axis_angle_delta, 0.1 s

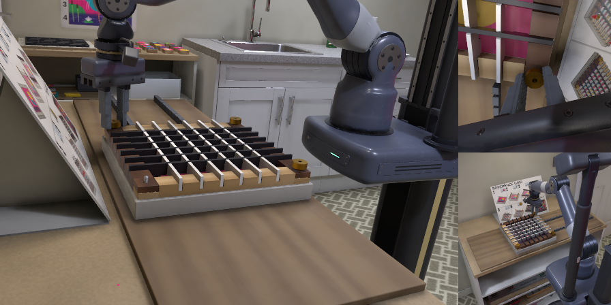R 645 17 79, 0 0 -100, 87 49 0, 25. Base. Camera 740 858 329, -35 -87 -34, -94 34 9

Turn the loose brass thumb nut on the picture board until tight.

position: 0.0 -0.1 0.0; rotation: -0.01 -0.01 -1.00 27.5; gripper: 0.0
base: 0.0 0.0 0.0
